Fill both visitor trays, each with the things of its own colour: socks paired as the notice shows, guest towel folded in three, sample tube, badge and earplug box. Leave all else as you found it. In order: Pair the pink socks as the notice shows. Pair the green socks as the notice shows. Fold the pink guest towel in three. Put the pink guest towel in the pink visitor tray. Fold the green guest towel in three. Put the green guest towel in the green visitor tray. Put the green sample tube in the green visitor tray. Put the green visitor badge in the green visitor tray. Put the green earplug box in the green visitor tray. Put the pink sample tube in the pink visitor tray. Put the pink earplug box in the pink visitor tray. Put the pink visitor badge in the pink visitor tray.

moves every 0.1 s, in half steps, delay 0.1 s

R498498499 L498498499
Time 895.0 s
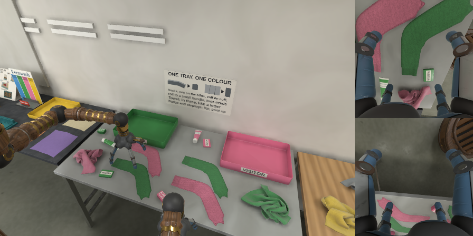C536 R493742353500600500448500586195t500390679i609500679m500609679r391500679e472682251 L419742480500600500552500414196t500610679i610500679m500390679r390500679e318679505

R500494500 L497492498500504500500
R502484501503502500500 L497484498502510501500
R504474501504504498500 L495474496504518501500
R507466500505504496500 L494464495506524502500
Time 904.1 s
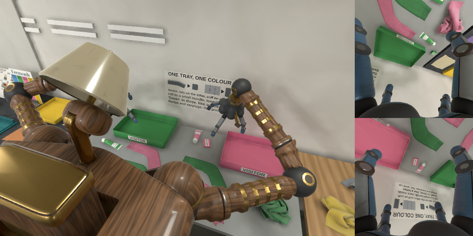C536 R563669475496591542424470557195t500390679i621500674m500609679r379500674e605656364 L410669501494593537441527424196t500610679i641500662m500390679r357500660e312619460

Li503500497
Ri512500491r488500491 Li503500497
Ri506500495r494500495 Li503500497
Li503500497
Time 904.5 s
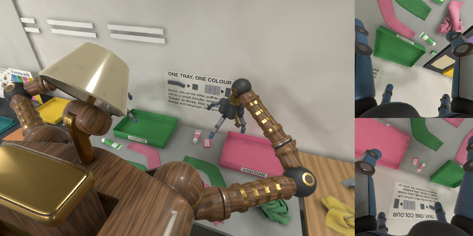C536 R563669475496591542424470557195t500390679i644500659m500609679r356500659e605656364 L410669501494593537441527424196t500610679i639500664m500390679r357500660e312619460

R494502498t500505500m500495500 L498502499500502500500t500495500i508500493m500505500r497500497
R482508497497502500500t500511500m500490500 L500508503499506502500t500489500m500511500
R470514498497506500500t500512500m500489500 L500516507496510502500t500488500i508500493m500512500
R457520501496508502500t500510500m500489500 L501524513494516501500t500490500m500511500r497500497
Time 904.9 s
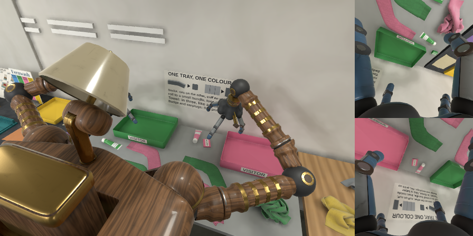C536 R560670475496591541425471559184t500398679i646500657m500602679r354500657e605656364 L411670501495593536439525425184t500602679i642500661m500398679r357500661e312619461

R447524501494508501500t500507500m500489500 L500530517494520501500t500494500m500511500
R443528501493510500500t500505500m500489500 L500534517495520504500t500495500m500511500
R440530498493510503500t500505500m500489500e486496539 L500534517495522504500t500495500m500511500
R441530499493510503500t500506500m500489500e486498539 L503534517493522503500t500494500m500511500
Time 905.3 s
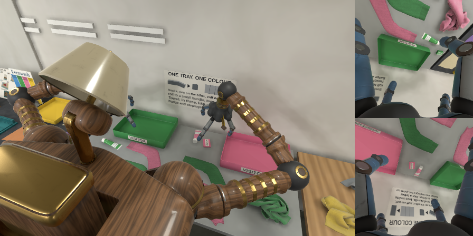C536 R549676476499593537430473566161t500408679i646500657m500589679r354500657e603656371 L411678505497595532427520434162t500593679i643500661m500412679r358500661e312626462

R441530499493510503500t500507500m500489500e484498543 L503534517493522503500t500492500m500511500
R442530498493510503500t500508500m500489500 L502534518496522502500t500492500m500511500
R440530498493510503500t500508500m500489500 L502532518496522502500t500492500m500511500
R440532498492510501500t500508500m500489500 L501534516493522503500t500492500m500512500e506524509
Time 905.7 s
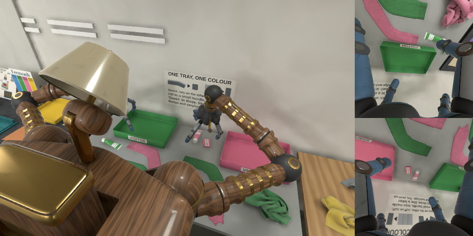C536 R536684476500595532436475573140t500416679i646500657m500576679r354500657e600656379 L412686510501596528417516447140t500584679i643500661m500424679r358500661e311633464

R441530499492510501500t500508500m500488500e481490543 L503534517493522503500t500492500m500512500
R443528501493510503500t500508500m500488500e481464536 L503534520495522504500t500492500m500512500
R442528498493510503500t500508500m500488500e480470538 L503532517495522504500t500492500m500512500
R442530498493510503500t500509500m500488500e474496546 L503532517495520504500t500491500m500512500
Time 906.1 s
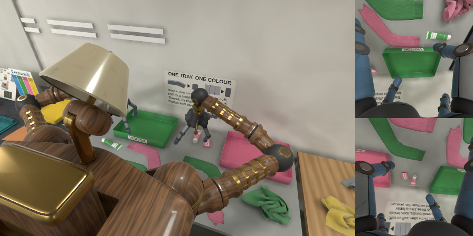C536 R523691476502596527443479579117t500426679i646500657m500563679r354500657e596652388 L412694514502598522408511462117t500574679i643500661m500438679r358500661e312638466

R442532498493510503500t500511500m500487500e473510547 L503534517496522502500t500489500m500513500
R443530501493510503500t500512500m500487500e470510548 L504534518494522501500t500488500m500513500
R441530499493510503500t500512500m500487500e468514548 L504534518493522503500t500488500m500513500
R442530498493510503500t500513500m500487500e465516549 L503534517495522504500t500487500m500513500
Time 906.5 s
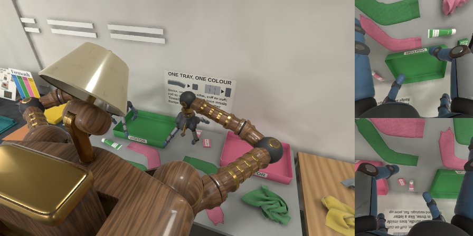C536 R510698477502598521450483585089t500439679i646500657m500548679r354500657e590652399 L413702518504599516403507478089t500561679i643500661m500453679r358500661e314643468

R442530498493510503500t500513500m500487500e468512544 L503532517495522504500t500487500m500513500
R442530498493510503500t500513499m500494499 L505532516495522504500t500487500m500506500
R444530499493510503500t500513499m500493499 L504534518495520504500t500487499m500506499
R444530499495510504500t500513500 L504534518495520504500t500487499
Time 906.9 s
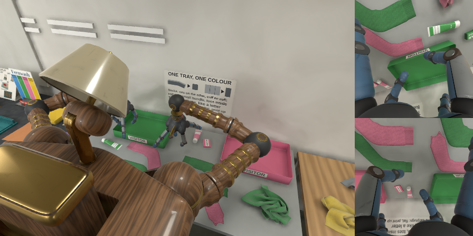C536 R497705477502599515457487589061t500455679i646500657m500536679r354500657e582654409 L414710523503599511400504495061t500545679i643500661m500465679r358500661e317648470

R442532498493510503500t500505500m500499500 L505534516495520504500t500498499m500506498
R442530498493510503500t500505498i497500502m500489496r503500502 L504534515496518502500t500491496i501500499m500517493r499500499e519514514
R444530499494510501500t500502500i500500501m500499500r500500501 L503536517497516500500t500497500i503500497m500500501r496500496
R444530499494510501500t500504499m500495498 L504538515497514500500t500498501m500496502
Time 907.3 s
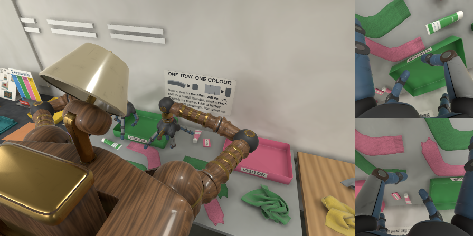C536 R484712477502599510465491593045t500465678i644500658m500529677r356500658e573658418 L414718527502600506401502510040t500535677i642500661m500475676r359500662e320652473

R442530498495510504500t500512495i497500503m500486493r503500503e455520534 L505540514498512503500t500501503
R444530499495510504500t500500501i501500499m500503502r499500499e458518531 L503538512498512503500t500498499m500503498r496500496
R445532497495510504500t500501500i500500501m500499500r500500501e456522530 L504540508497512500500t500489495i500500499m500518492r499500499
R447536499496508502500t500495504i502500498m500511505r498500498e455524529 L504542505497512500500t500498500i505500496m500499500r497500497
